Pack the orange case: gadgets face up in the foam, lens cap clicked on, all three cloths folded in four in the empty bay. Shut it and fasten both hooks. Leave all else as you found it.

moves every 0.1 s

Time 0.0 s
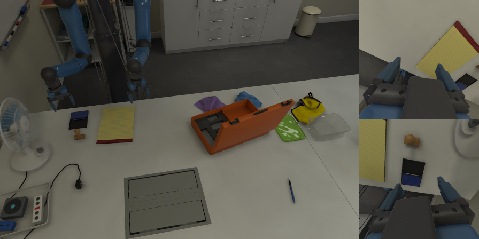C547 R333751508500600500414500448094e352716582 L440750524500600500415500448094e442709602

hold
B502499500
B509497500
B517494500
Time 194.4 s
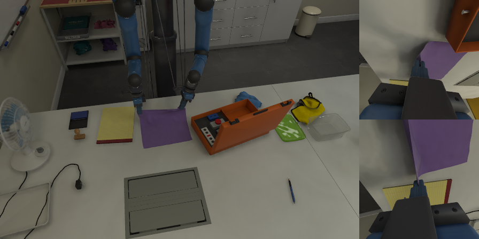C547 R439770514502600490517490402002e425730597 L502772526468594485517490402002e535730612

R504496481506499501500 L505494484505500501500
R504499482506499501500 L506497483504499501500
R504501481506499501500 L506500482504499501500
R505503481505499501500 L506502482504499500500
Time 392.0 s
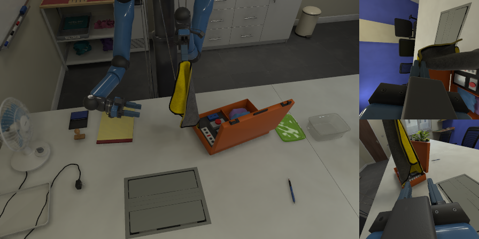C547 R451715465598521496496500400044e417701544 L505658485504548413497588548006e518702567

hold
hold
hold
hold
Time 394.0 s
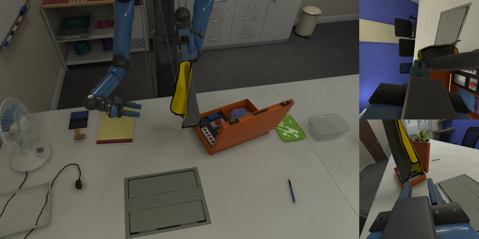C547 R451715465598521496496500400044e417701544 L505658485504548413497588548006e518702567

hold
hold
hold
hold
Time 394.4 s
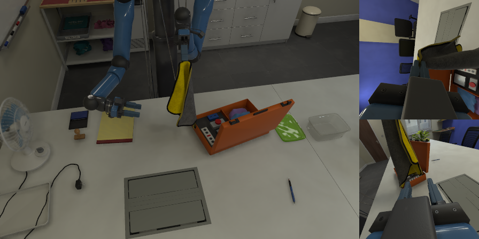C547 R451715465598521496496500400044e417701544 L505658485504548413497588548006e518702567

hold
hold
hold
hold
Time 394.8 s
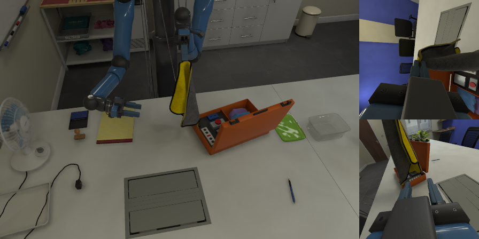C547 R451715465598521496496500400044e417701544 L505658485504548413497588548006e518702567

hold
hold
hold
hold
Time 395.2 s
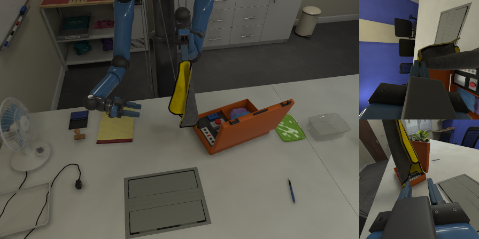C547 R451715465598521496496500400044e417701544 L505658485504548413497588548006e518702567

hold
hold
hold
hold
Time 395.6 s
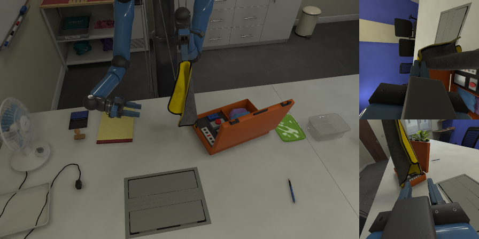C547 R451715465598521496496500400044e417701544 L505658485504548413497588548006e518702567

hold
hold
hold
hold
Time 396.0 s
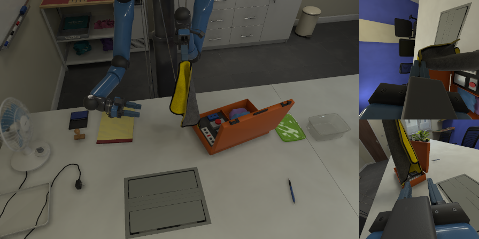C547 R451715465598521496496500400044e417701544 L505658485504548413497588548006e518702567

hold
hold
hold
hold
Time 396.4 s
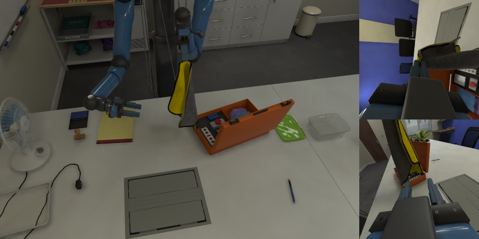C547 R451715465598521496496500400044e417701544 L505658485504548413497588548006e518702567

hold
hold
hold
hold
